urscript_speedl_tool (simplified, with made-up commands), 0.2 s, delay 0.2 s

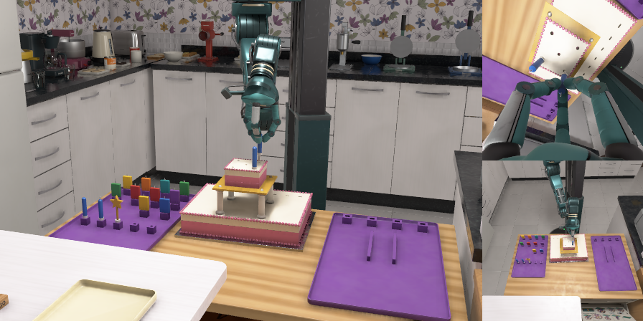R 53 393 1498, 0 100 -6, 29 6 95, 6, tips 0 -12 151, 10 6 151, -10 6 151. Base. Camera 653, 0 29 96, 100 -1 0

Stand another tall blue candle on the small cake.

speedl(in_tool([0.008, 0.001, 0.010, 0.14, -0.13, 0.00]), a=5)
rq_move(255)
set_thumb([0.000, 0.000, 0.000])
set_index([0.000, 0.000, 0.000])
set_middle([0.000, 0.000, 0.000])
set_base([0.000, 0.000, 0.00])
